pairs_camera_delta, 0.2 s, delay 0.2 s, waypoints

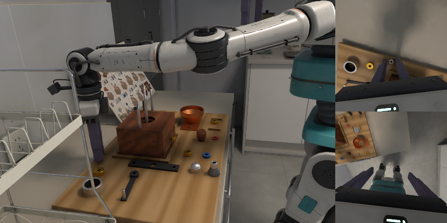R 305 -333 948, 5 92 38, 58 -34 74, 128. L -194 117 736, 5 92 38, -17 -36 91, 34. Base. Camera 415, -5 -92 -38

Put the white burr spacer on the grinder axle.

L: position x=+0 y=+0 z=+0 rotation rx=+0.4 ry=+0.0 rz=-0.1 grip=-34 | base forward=+0 left=+0 turn_left=+0.0
